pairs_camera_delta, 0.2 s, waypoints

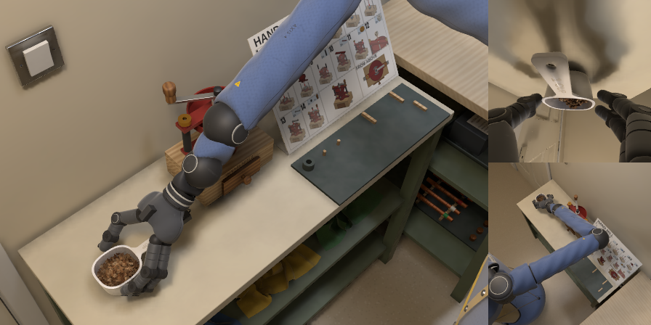R -247 205 1177, -64 74 23, 56 65 -52, 96, tips 0 -60 177, 15 59 178, -15 58 178. Base. Camera 1095, 0 -63 -78

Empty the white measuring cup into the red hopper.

position x=+0 y=+6 z=+8 rotation rx=+0.0 ry=+0.0 rz=+0.1 grip=-1 thumb thumb_x=+0 thumb_y=+0 thumb_z=+0 index index_x=+0 index_y=+0 index_z=+0 middle middle_x=+0 middle_y=+0 middle_z=+0
